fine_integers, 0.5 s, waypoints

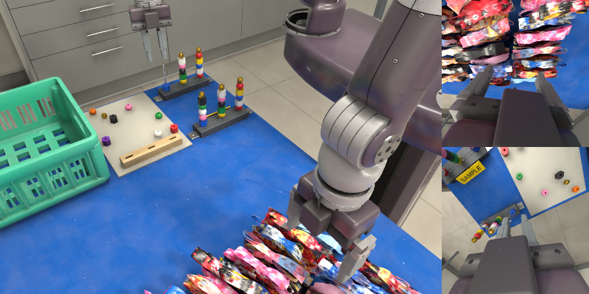R 333 -439 132, 3 15 -99, 95 -30 -2, 26. L 372 179 107, 0 0 -100, 0 -100 0, 94. Base. Camera 650 329 566, -41 -61 -68, -83 56 0
33311,-43910,13207,-24410,-17927,-1727,2601,37184,17909,10736,-31410,0,20,9400,0,0,0

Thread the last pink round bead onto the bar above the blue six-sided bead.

42648,-43161,7454,-27648,-14164,-573,2639,37305,17855,10700,-31407,1,11,9400,-3,3,0
